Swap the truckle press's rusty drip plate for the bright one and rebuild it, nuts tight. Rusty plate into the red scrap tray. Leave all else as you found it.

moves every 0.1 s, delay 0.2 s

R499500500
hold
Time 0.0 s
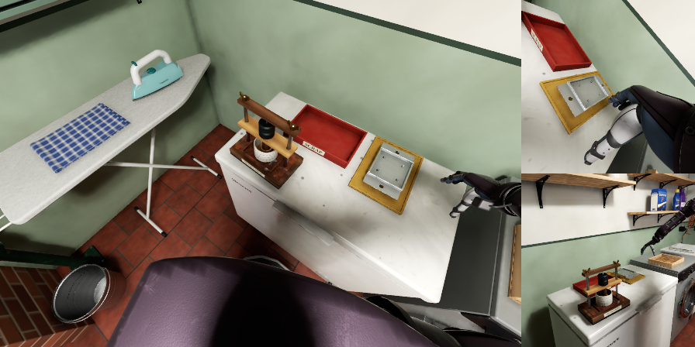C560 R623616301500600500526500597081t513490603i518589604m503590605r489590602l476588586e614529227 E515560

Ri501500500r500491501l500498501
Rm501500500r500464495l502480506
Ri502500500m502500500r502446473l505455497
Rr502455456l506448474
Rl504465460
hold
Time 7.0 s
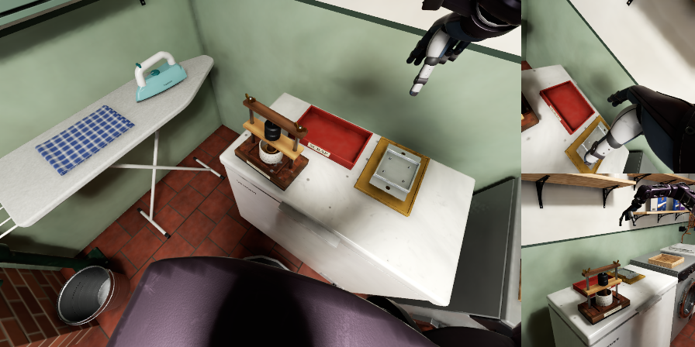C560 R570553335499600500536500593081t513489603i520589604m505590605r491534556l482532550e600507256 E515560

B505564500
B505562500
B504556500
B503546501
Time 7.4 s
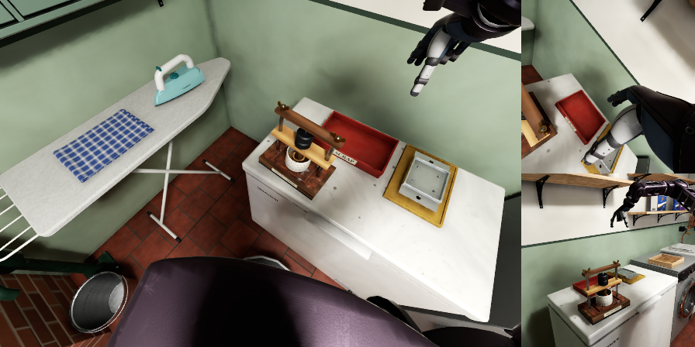C560 R571553335500600500536500593081t513489603i520589604m505590605r491534556l482532550e603507255 E515560

B503533501
B502519500
hold
hold
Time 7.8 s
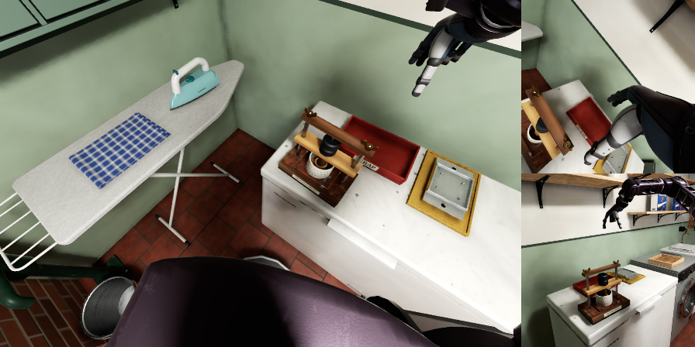C560 R572553335500600500536500593081t513489603i520589604m505590605r491534556l482532550e603507255 E515560

hold
hold
R495499500
hold
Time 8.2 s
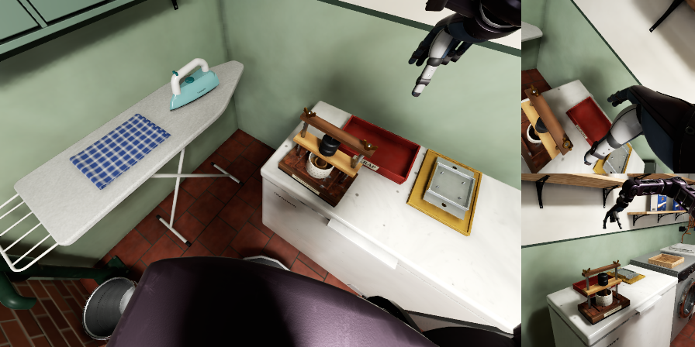C560 R571553335499600500536500593081t513489603i520589604m505590605r491534556l482532550e599507256 E515560

hold
hold
hold
hold
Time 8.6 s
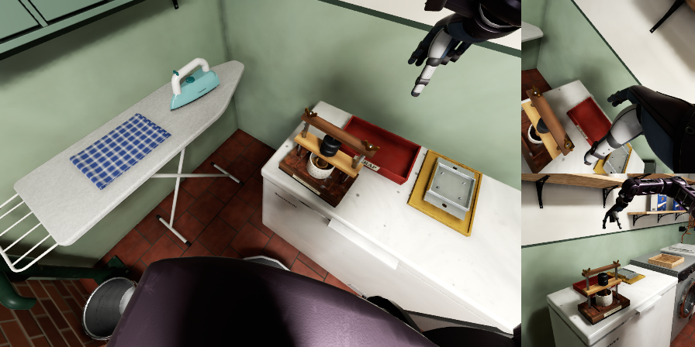C560 R571553335500600500536500593081t513489603i520589604m505590605r491534556l482532550e600507256 E515560

hold
R498503500e500504500
R498510500e501511499
R499519499e501519499
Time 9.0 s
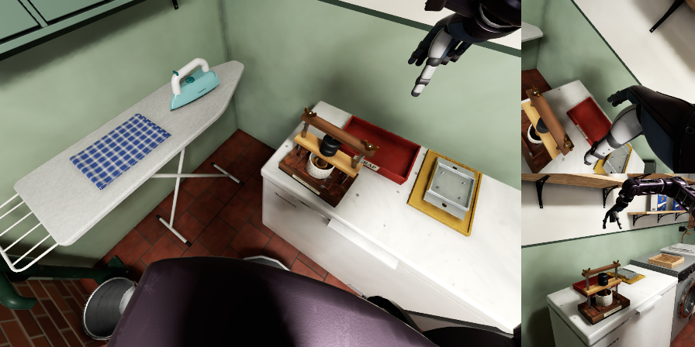C560 R571553335500600500536500593081t513489603i520589604m505590605r491534556l482532550e600507256 E515560

R499524499e501523500
R499528500e502525500
R498526500e501524500
R498523500e501523500
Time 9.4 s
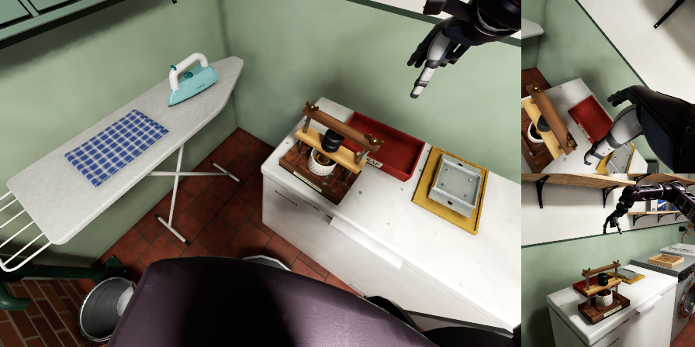C560 R571554335500600500536500593081t513489603i520589604m505590605r491534556l482532550e600507256 E515560

R498520499e500522499
R499521499e501523499
R499521499e500523499
R499521500e500523499
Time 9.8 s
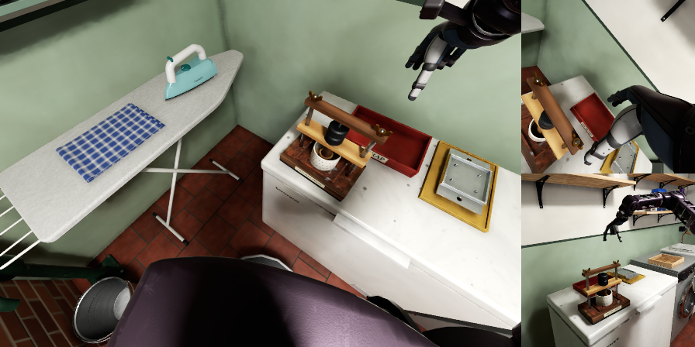C560 R571555334500600500536500593081t513489603i520589604m505590605r491534556l482532550e600507256 E515560

R498522500e500524500
R498521500e500523499
R499516499e499520499
R499508499e500512498
